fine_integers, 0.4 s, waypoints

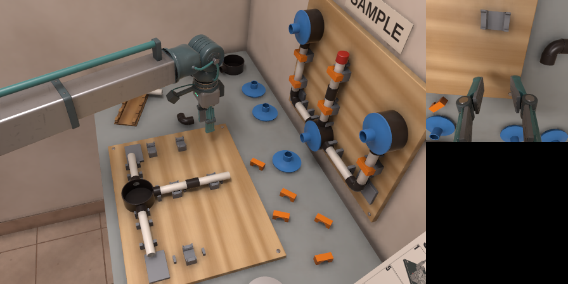R 892 298 931, 1 0 -100, -13 99 -1, 38. Base. Camera 682 -455 1662, 20 66 -72, 96 -28 1
89223,29782,93130,-2033,31276,-79,3801,0,0,0

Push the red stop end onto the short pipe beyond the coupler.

87572,46988,93141,-3996,31025,130,3801,-1,2,-4
